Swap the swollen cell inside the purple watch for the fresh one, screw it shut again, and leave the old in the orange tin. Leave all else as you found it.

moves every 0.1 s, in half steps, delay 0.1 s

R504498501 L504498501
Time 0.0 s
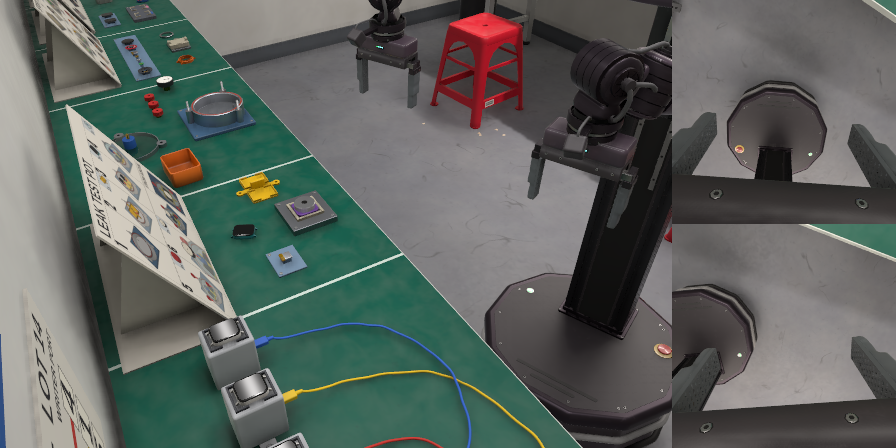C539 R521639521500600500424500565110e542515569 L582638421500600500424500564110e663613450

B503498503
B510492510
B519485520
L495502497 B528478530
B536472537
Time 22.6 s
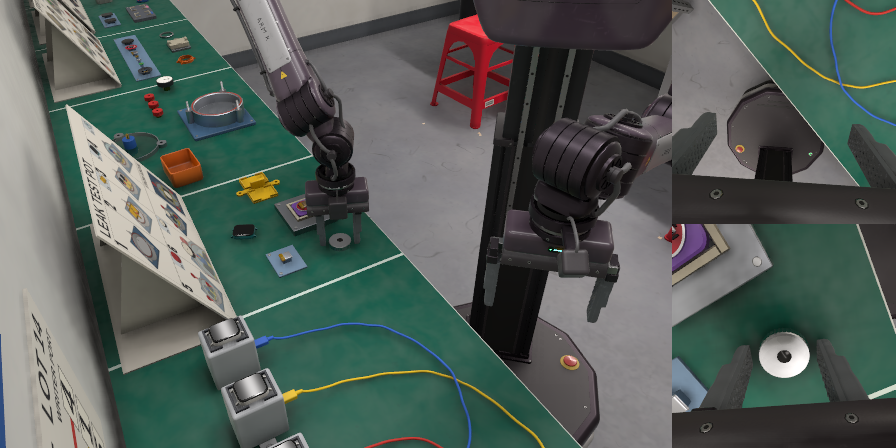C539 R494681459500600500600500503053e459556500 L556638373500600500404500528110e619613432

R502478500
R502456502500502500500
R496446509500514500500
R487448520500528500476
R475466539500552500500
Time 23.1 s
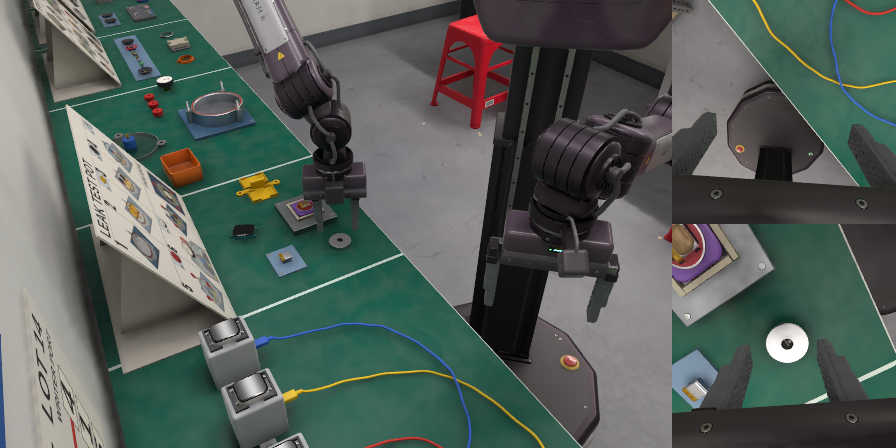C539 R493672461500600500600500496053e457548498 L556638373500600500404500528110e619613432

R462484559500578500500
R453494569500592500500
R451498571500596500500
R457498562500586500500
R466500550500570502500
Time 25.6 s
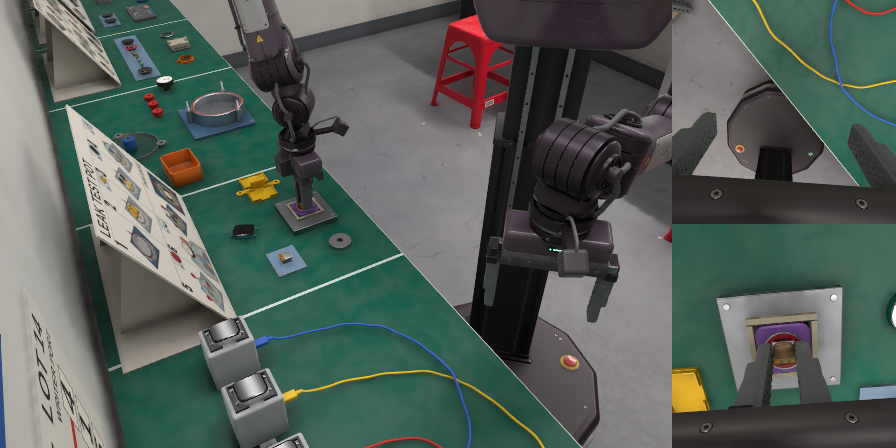C539 R477675483500600500544500410019e457533495 L556638373500600500404500528110e619613432

R499460504
R484454515
R465460527
R441474542
R424488554
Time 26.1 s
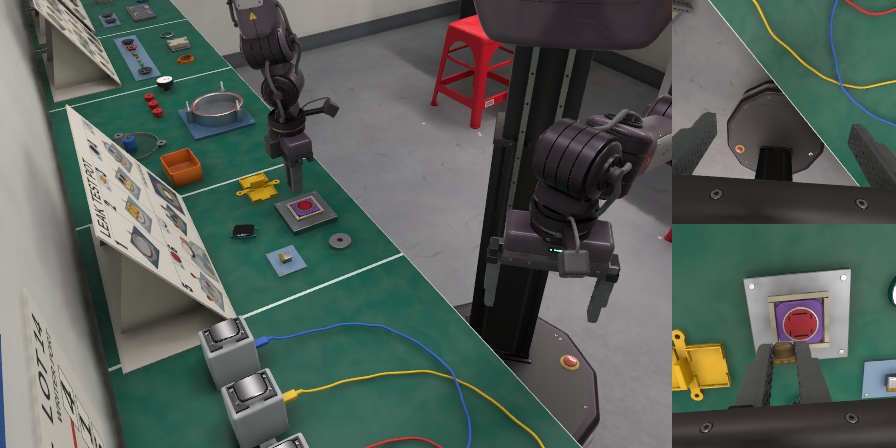C539 R471666487500600500544500410018e458523491 L556638373500600500404500528110e619613432

R419496559
R417496559
R417496559
R417496559
R417496559
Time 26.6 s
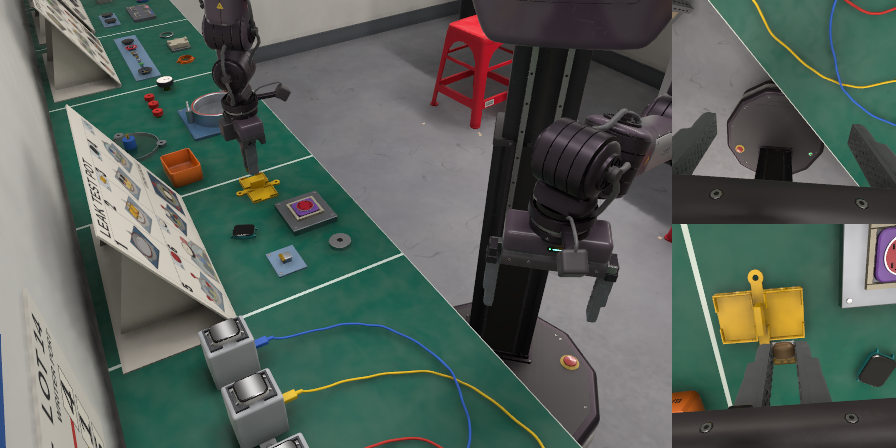C539 R447665503500600500544500410018e458521490 L556638373500600500404500528110e619613432

R417494559
R417496557
R412496554
R411496547
R412498543
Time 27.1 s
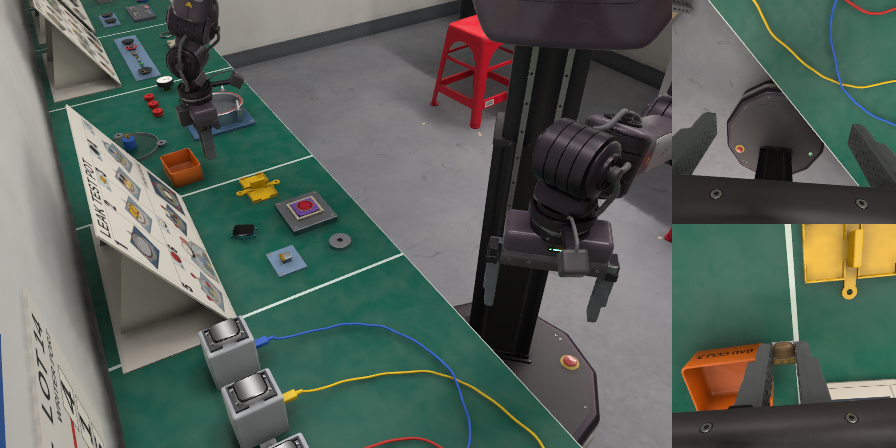C539 R422664518500600500544500410018e457528494 L556638373500600500404500528110e619613432

R422500535
R438502527
R463510518
R486518509
R497512503
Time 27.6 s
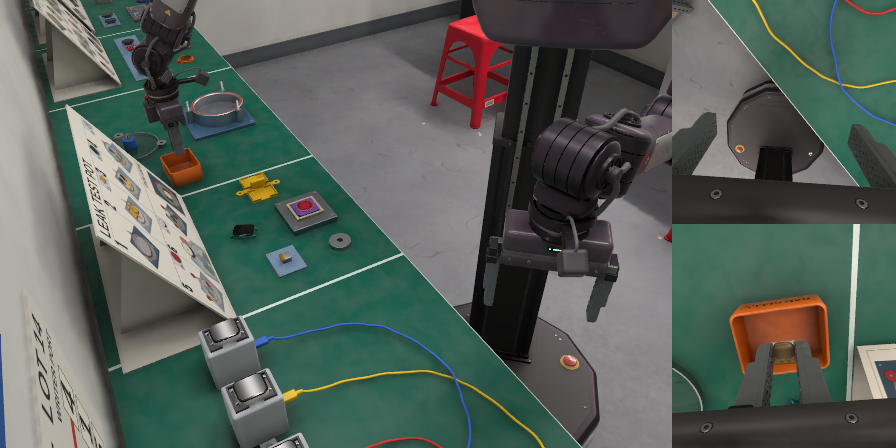C539 R406666526501600500544500410018e457541499 L556638373500600500404500528110e619613432

hold
R502498500
hold
R504500501
R504514501
R502530500
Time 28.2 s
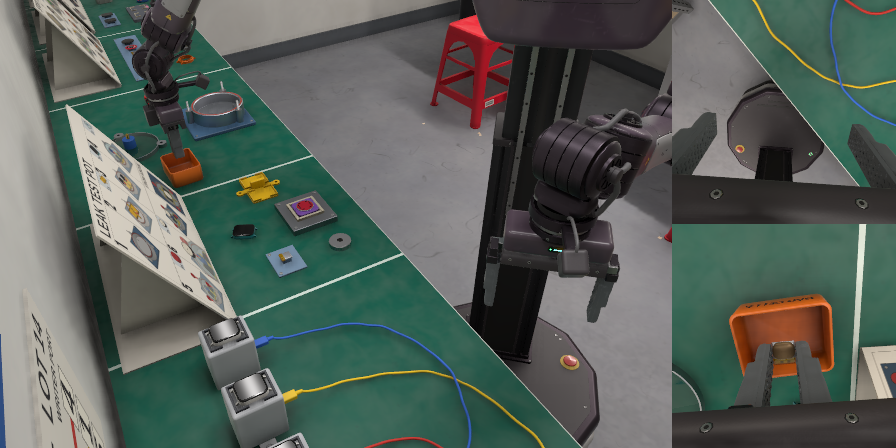C539 R405668526500600500544500410018e458543500 L556638373500600500404500528110e619613432

R502544502
R502548502
R504538501
R504524501500500502510
R504510501500500502509
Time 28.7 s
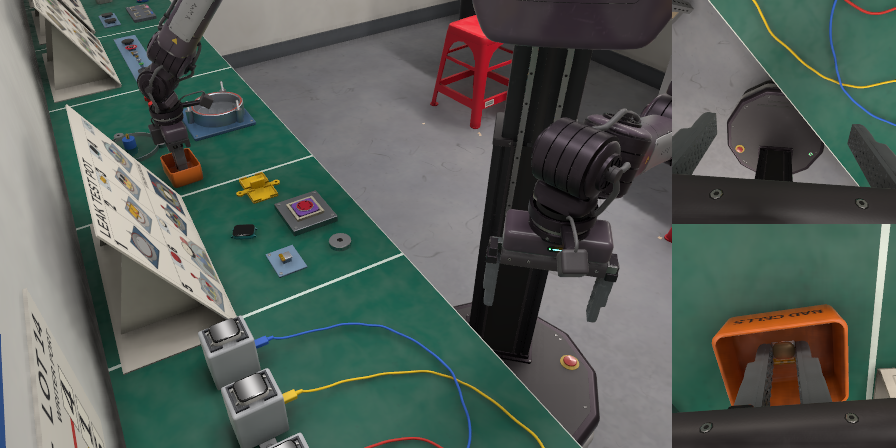C539 R405680526500600500544500410018e460555503 L556638373500600500404500528110e619613432

hold
hold
hold
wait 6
R502496502
hold
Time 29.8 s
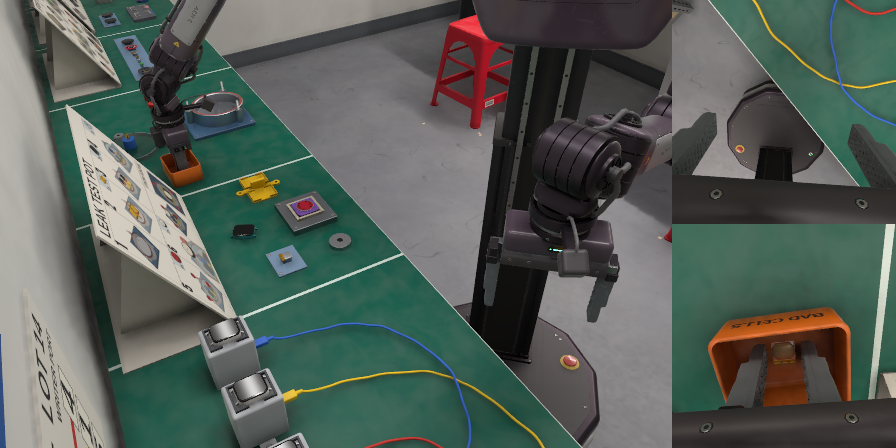C539 R405681526500600500544500410027e460557503 L556638373500600500404500528110e619613432

hold
hold
R504476501
R504452501
R506432499
R520428494
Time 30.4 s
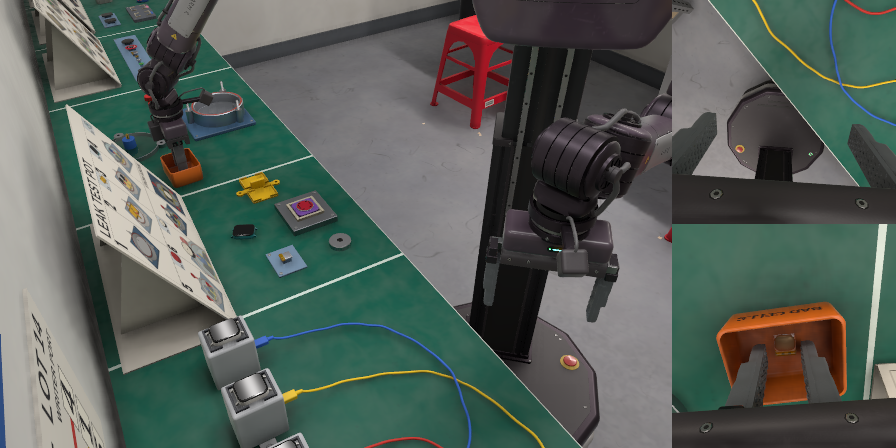C539 R405676526499600500544500410027e459551502 L556638373500600500404500528110e619613432

R542444485
R565470474
R582490463500498498500
R591498451500498498505
R587500436
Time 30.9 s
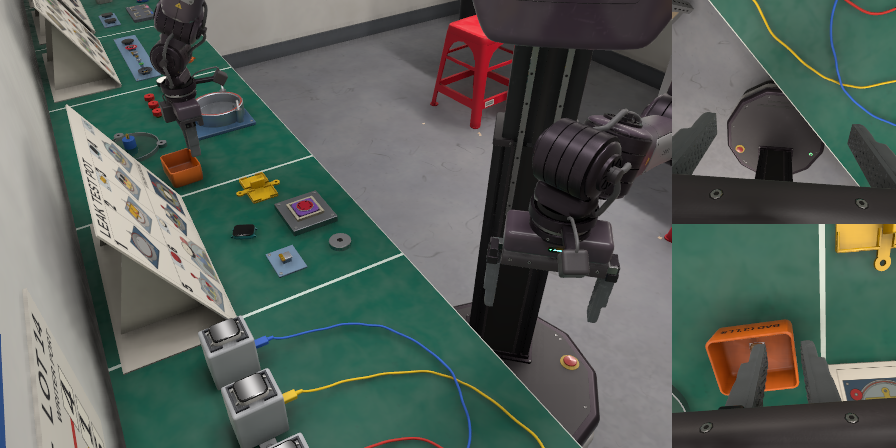C539 R418664520500600500544500410027e457531495 L556638373500600500404500528110e619613432

R575502423
R569504413
R562504410
R558504409
R560504409
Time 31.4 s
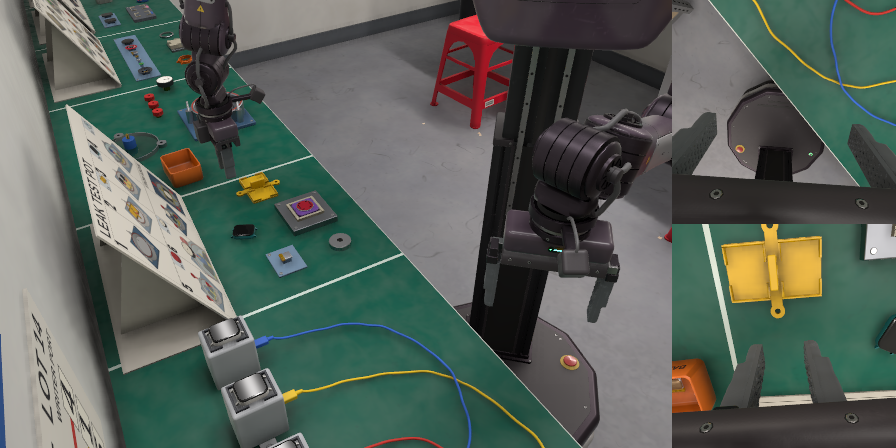C539 R438665498500600500544500410032e458522490 L556638373500600500404500528110e619613432

R560502409
R560502409
R560504409
R560504409
R558504409
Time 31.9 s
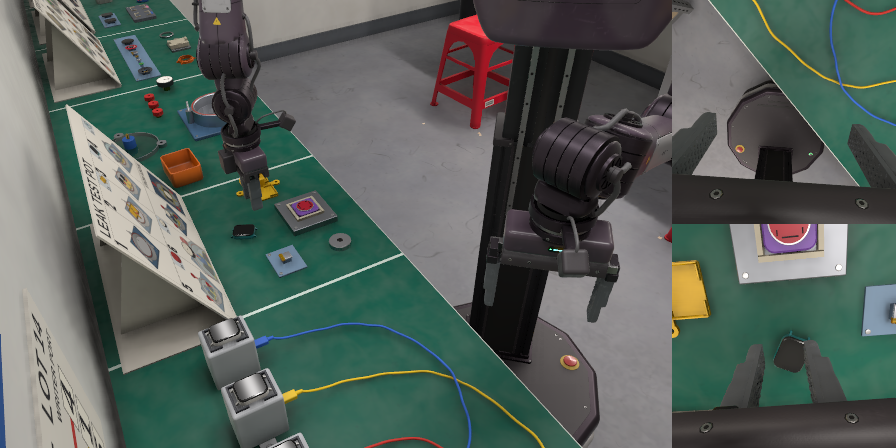C539 R454667472500600500544500410032e457523491 L556638373500600500404500528110e619613432

R557506411
R548514427
R537524445
R521532470
R510530490
